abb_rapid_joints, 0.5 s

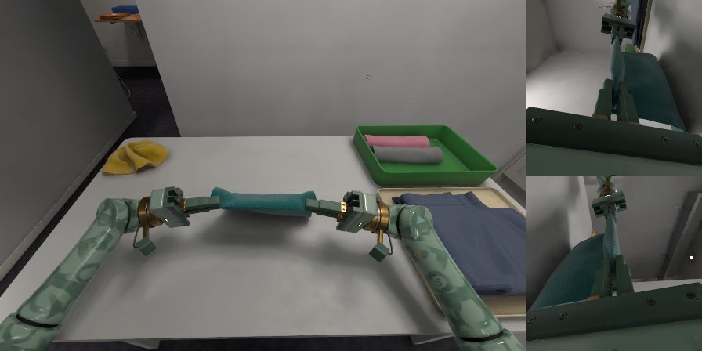R joints 18 27 -10 106 133 -73 26, 472 -106 146, 20 98 4, -19 0 98, 7. L joints 23 32 -17 103 139 -71 20, 480 108 146, 15 -99 3, 21 0 -98, 9. Torso joints 236. Base. Head 0 45. Camera 192 0 522, 71 0 -71, 0 -100 0
T_ROB_R: MoveAbsJ [18.3,27.2,-10.4,106.2,133.4,-73.3,25.8], vmax, fine, tool0;
T_ROB_R: g_MoveTo 7.0;
T_ROB_L: MoveAbsJ [23.0,32.2,-16.6,102.6,139.3,-71.1,20.5], vmax, fine, tool0;
T_ROB_L: g_MoveTo 8.6;
Set_torso [235.8];
Set_base [0.0,0.0,0.0];
Set_head [-0.1,45.0];

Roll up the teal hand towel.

T_ROB_R: MoveAbsJ [19.1,23.4,-7.9,103.1,135.8,-79.1,11.6], vmax, fine, tool0;
T_ROB_R: g_MoveTo 4.6;
T_ROB_L: MoveAbsJ [22.2,28.0,-12.9,100.8,139.7,-75.9,6.7], vmax, fine, tool0;
T_ROB_L: g_MoveTo 5.9;
Set_base [0.0,-0.1,0.0];
Set_head [0.0,45.1];
